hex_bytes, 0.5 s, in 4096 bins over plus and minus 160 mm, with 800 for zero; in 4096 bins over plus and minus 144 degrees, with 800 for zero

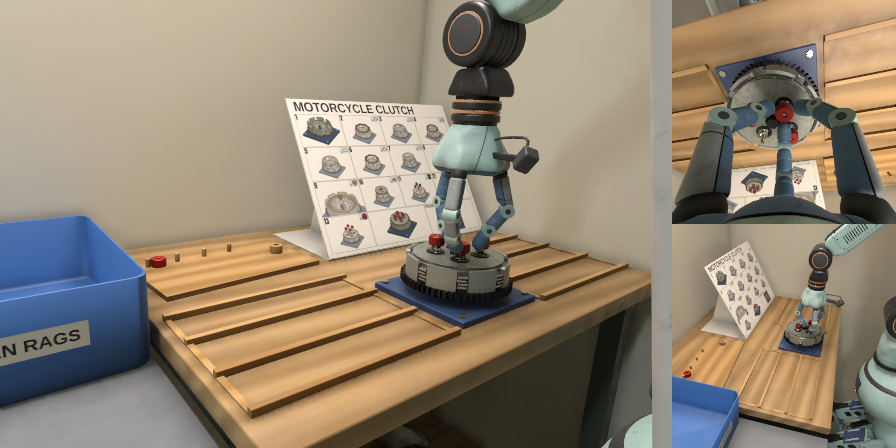R 174 166 613, 0 100 0, -100 0 8, 26, tips 0 -21 146, 18 10 147, -18 11 146. Base. Camera 258, 1 24 97, 100 -4 0

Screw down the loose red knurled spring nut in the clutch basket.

8008008007FF80146FD17800800800800800800800800800800800800
